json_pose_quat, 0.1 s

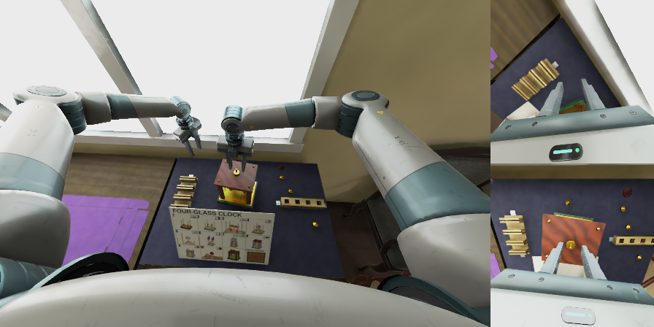R 532 68 1042, 0 0 -100, -14 -99 0, 46. L 671 302 977, 0 0 -100, 88 -48 0, 46. Base. Camera 131 7 1635, 58 4 -81, 7 -100 0
{"right": {"position": [0.532, 0.068, 1.042], "rotation": [0.000, -0.998, 0.071, -0.001], "gripper": 0.046}, "left": {"position": [0.671, 0.302, 0.977], "rotation": [0.000, 0.859, 0.511, -0.003], "gripper": 0.046}, "base": [0.000, 0.000, 0.000]}

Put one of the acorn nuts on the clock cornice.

{"right": {"position": [0.543, 0.042, 1.067], "rotation": [-0.001, -0.997, 0.071, 0.001]}, "left": {"position": [0.665, 0.315, 0.976], "rotation": [0.002, 0.943, 0.334, 0.000]}}
